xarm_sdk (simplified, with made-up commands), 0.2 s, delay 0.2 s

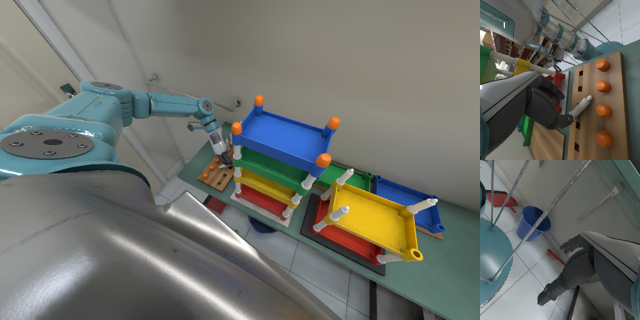R 129 -223 600, 4 -4 -100, 92 38 2, 96, tips 15 -12 123, 21 106 124, 4 106 125. L 395 355 907, 28 -19 -94, 55 83 0, 37, tips 15 -21 124, 21 -73 125, 4 -72 125. Base. Head 38 53. Camera 95 46 1459, 47 37 -80, 62 -79 0
right.set_servo_cartesian([129.2, -223.1, 600.1, 178.7, 3.0, 112.4])
right.set_gripper_position(850)
right.move_thumb(15.0, -12.0, 123.1)
right.move_index(21.2, 105.7, 124.2)
right.move_middle(4.0, 106.3, 125.3)
left.set_servo_cartesian([395.0, 355.5, 907.0, -179.9, 19.7, 146.4])
left.set_gripper_position(325)
left.move_thumb(15.0, -20.7, 124.1)
left.move_index(21.3, -72.7, 125.0)
left.move_middle(4.2, -72.1, 125.2)
base.move(0.0, 0.0, 0.0)
head.move(38.2, 53.2)

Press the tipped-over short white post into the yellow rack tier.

right.set_servo_cartesian([129.0, -223.3, 600.1, 178.7, 3.0, 112.4])
right.move_index(21.2, 105.6, 124.3)
left.set_servo_cartesian([386.3, 356.4, 894.0, -179.9, 20.4, 144.2])
left.move_thumb(14.8, -20.9, 124.1)
left.move_index(21.3, -72.9, 124.9)
left.move_middle(4.2, -72.8, 124.6)
